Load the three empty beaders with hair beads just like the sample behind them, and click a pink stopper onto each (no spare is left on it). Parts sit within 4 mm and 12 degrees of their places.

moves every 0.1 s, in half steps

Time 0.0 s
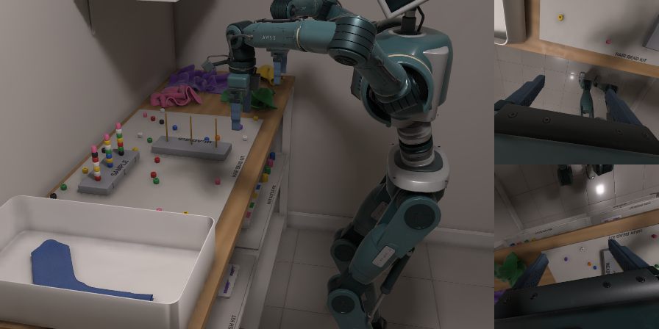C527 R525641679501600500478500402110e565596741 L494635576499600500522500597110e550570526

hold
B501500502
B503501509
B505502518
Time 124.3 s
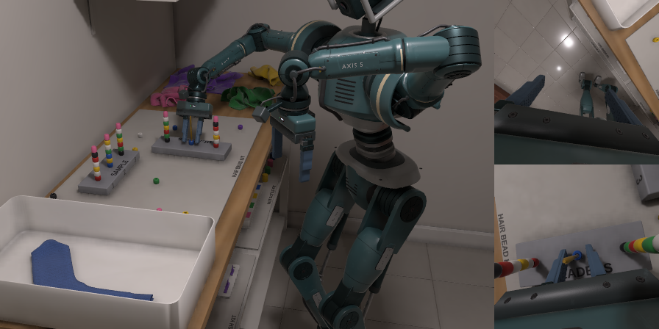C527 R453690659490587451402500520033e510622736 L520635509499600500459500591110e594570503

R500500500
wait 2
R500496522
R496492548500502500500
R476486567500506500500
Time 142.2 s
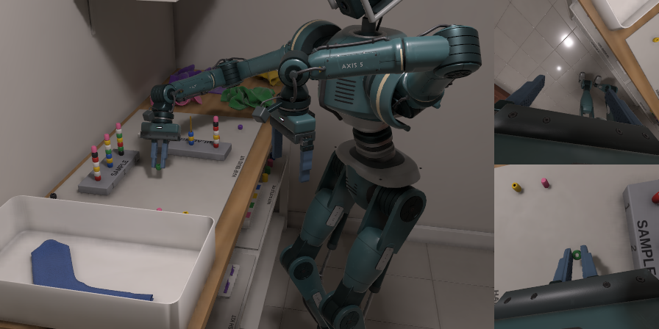C527 R433689610495587450401500510016e484643696 L520635509499600500459500591110e594569503

R528428573500504500500
R531434578500504498500
R532440582500504498500
R534446586500504498500
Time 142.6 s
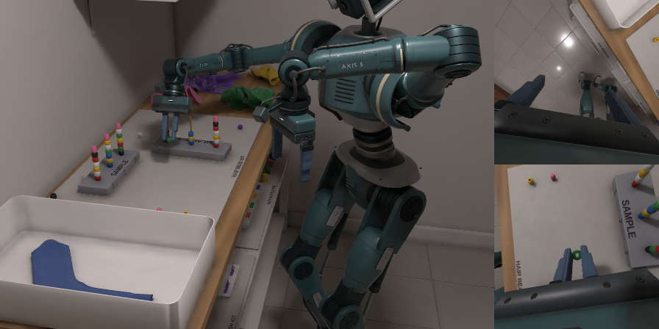C527 R440672629492587451401500514016e489635713 L520635509499600500459500591110e594569503

R533452588
R534456593500504500500
R536464595500504500500
R536472593500504498500
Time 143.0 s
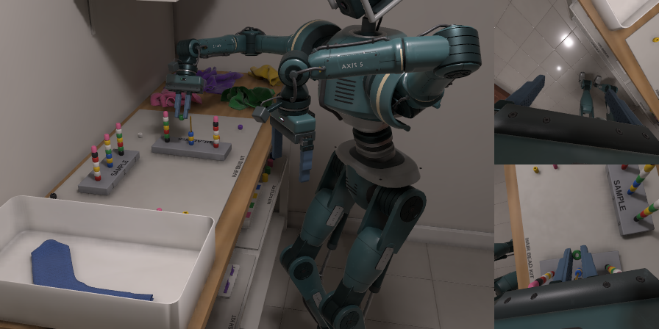C527 R448663650491587451402499518016e502625730 L520635510499600500459500591110e594569503

R532484584
R527492571500502500500
R519500549500502500500
R512506531
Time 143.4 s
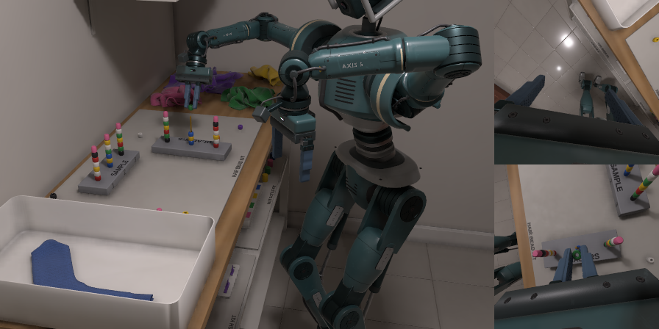C527 R453662663490587451402500519016e515613740 L520635510499600500459500591110e594569503

R505506515
hold
hold
R495504476
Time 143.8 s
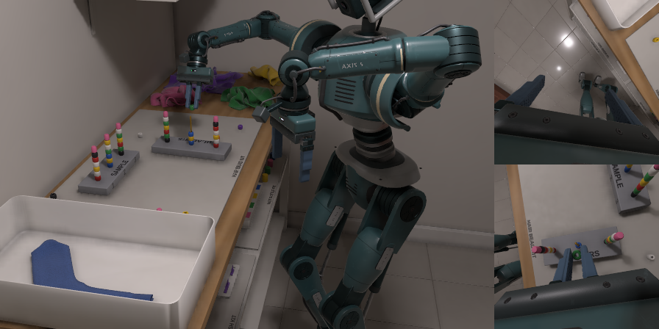C527 R454663664490587451402500519016e516612740 L520635509499600500459500591110e594569503

R492508458
R494510468
R498512489
R500518500
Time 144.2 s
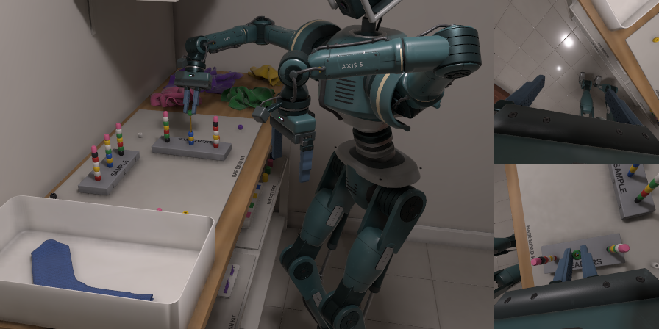C527 R453665659490587451402500519016e512616738 L520635509499600500459500591110e594569503

R500524502
R498532500
R500538500
R500540500
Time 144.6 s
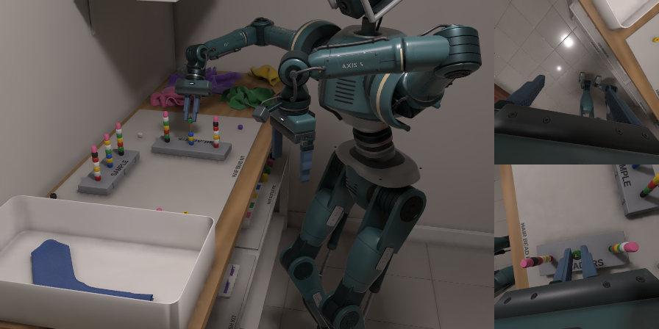C527 R453672659490587451402500519016e512617738 L520635509499600500459500591110e594569503

R500542500
R500534500
R500520500500500500517
R500510500
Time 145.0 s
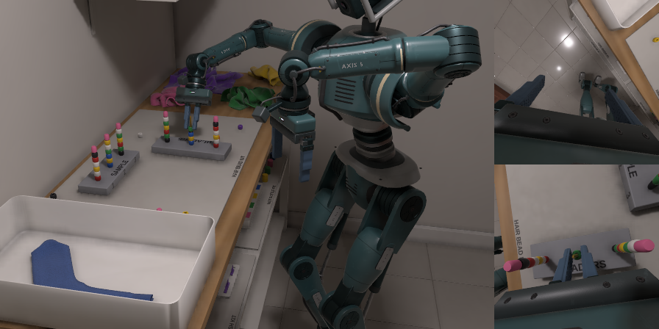C527 R453679659491587451402500519021e511619737 L520635509499600500459500591110e594569503

hold
hold
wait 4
R500498500
hold
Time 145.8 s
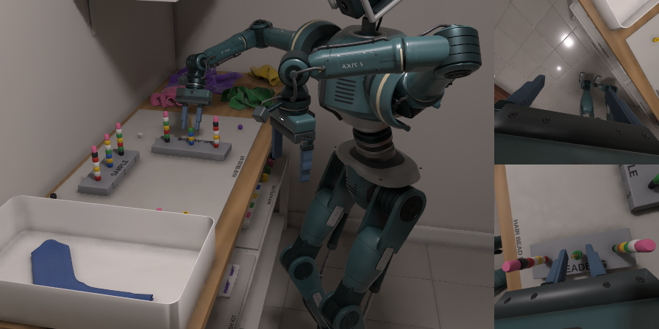C527 R453679659491587451402500519033e511619737 L520635509499600500459500591110e594569503

hold
hold
R499496524500504500500
R492496547500508500500
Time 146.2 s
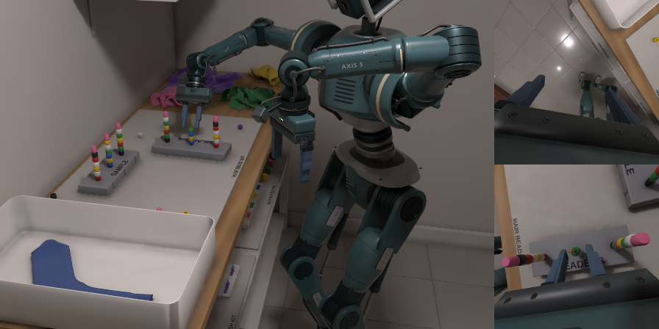C527 R453678661490587451402500520033e512617738 L520635509499600500459500591110e594569503

R469506561500514500500
R444518566500518500500
R423524560500520500500
R412524550500520500500
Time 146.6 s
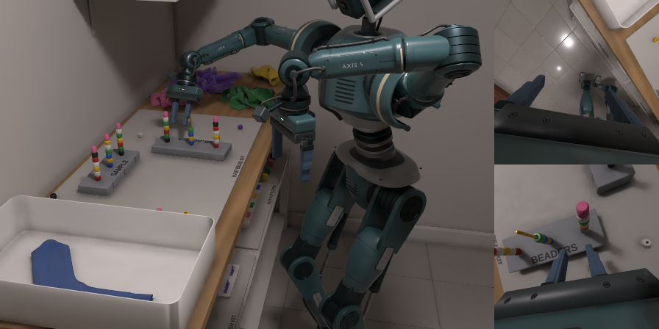C527 R439682675483587453406501534033e513617739 L520635509499600500459500591110e594569503

R408522543500520500500
R407522538500522500500
R405522534500522500500e455540460
R406522532500520502500
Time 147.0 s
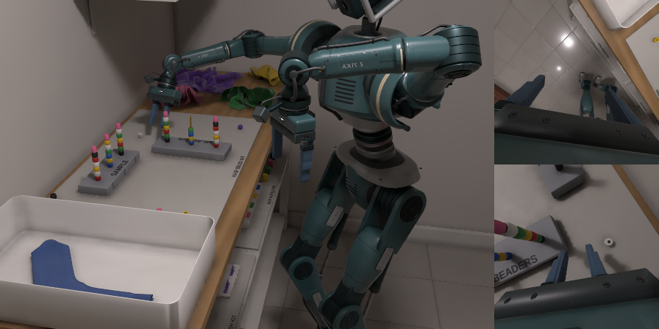C527 R419687684477587456412501548033e504627732 L520635510499600500459500591110e594569503

R413518525502518502500
R429518520502516500500
R451514512500512500500
R470512506500508502500
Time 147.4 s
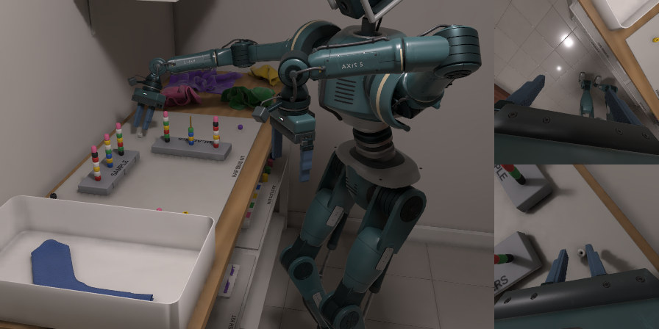C527 R406690688473587458418501557033e495633721 L520635509499600500459500591110e594569503

R485506503
hold
hold
hold
R500520500
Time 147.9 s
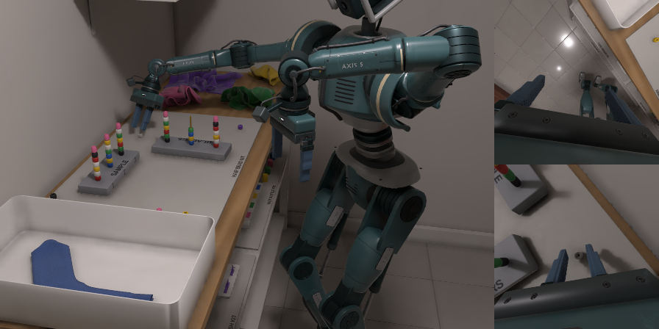C527 R404691688471586459418500558033e494633720 L520635509499600500459500591110e594569503

R500538498
R500534498
R500518500502500500474
hold
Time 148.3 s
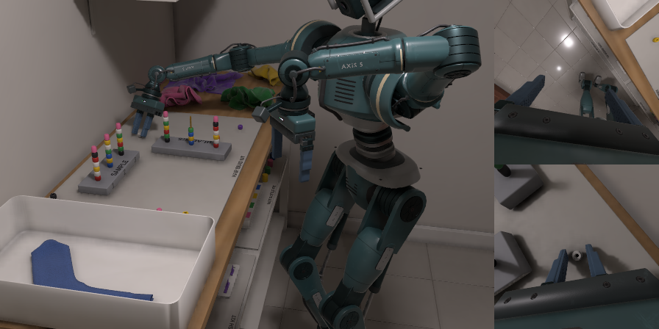C527 R404697688471586459418500558033e494636719 L520635509499600500459500591110e594569503

hold
hold
hold
hold
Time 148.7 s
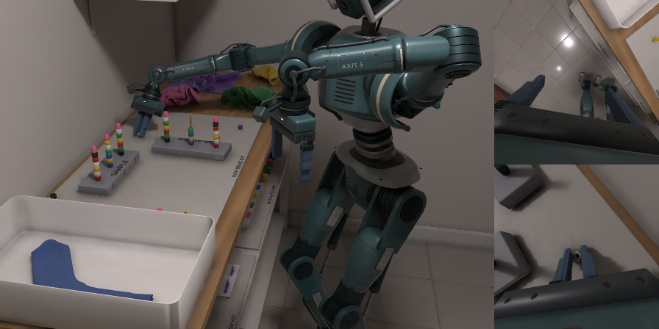C527 R404698688471587460418500558017e494636719 L520635509499600500459500591110e594569503

R511478496500498500500
R525454489500492500500
R549440479500486500500
R571436470498482498500
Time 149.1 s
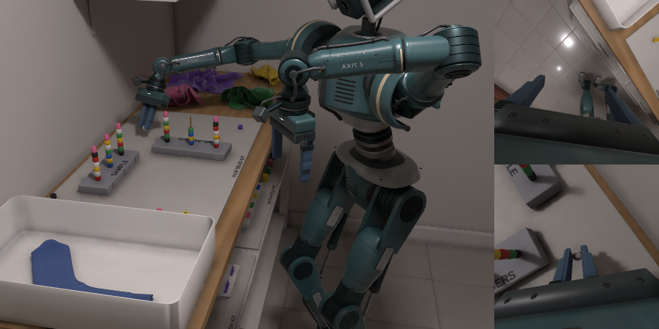C527 R412687684474587458415499552017e498631724 L520635509499600500459500591110e594569503

R585438464498480498500
R587442463498478500500
R589446461500478500500
R589448461500478498500
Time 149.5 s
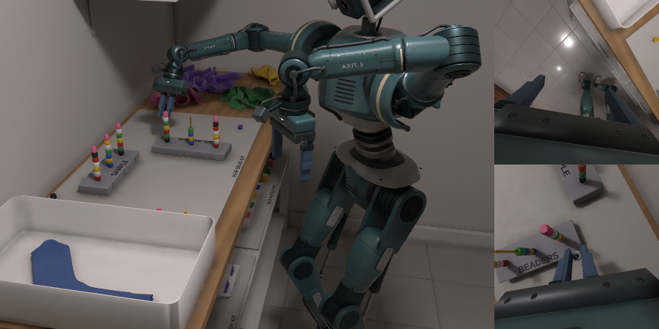C527 R431675676480587454408499538017e508622735 L520635509499600500459500591110e594569503

R590450459498478498500
R588452459498480498500
R577458462500482500500
R564466466500484500500
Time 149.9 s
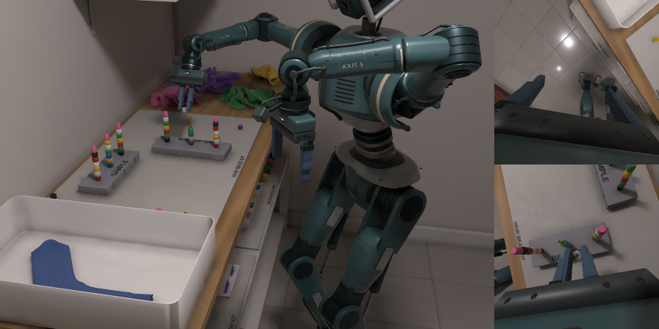C527 R449665668487587452403499525017e515614740 L520635509499600500459500591110e594569503

R544478472498488498500
R526486481498492498500
R511494488
R503498496
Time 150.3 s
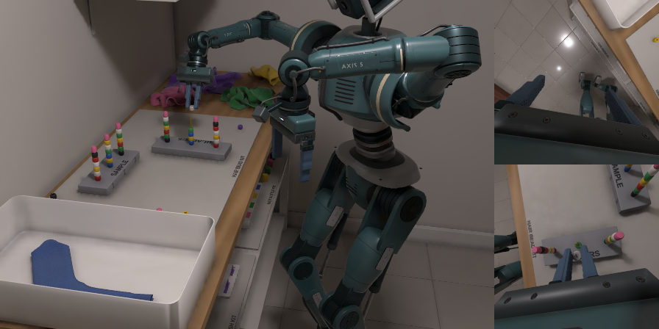C527 R454662664491587451402501520017e516612740 L520635509499600500459500591110e594569503

hold
hold
R495504476
R490506457
R492510468
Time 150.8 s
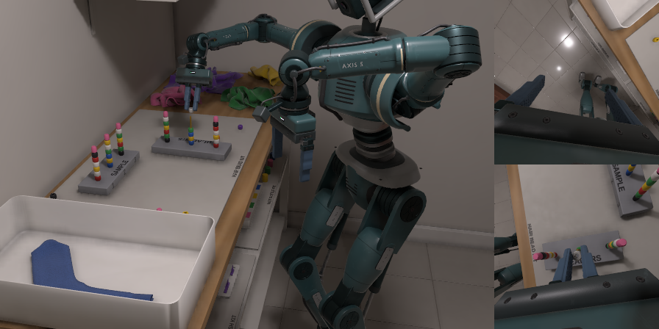C527 R453663660491587451402501520017e513615739 L520635510499600500459500591110e594569503

R496514489
R500518500
R502524502
R500534500
